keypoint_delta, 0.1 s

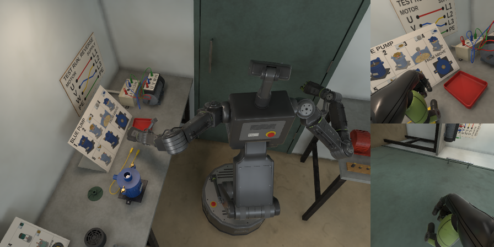R 732 1254 1221, 27 47 84, -95 0 30, 8, tips 17 31 106, 18 64 108, 7 43 74, -10 41 66, -22 39 59. L -312 1301 912, -1 93 38, 89 18 -41, 10, tips 18 -29 106, 17 -65 108, 6 -43 74, -10 -40 66, -22 -39 60. Base. Camera 2220, -2 80 61, 100 3 0

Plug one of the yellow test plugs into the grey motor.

R500500500505500499496500501t500500500i500500500m500500500r500500499l500500500 L500507492498500501498500499t499500500i500500500m500500501r500500500l500500500 B500500500
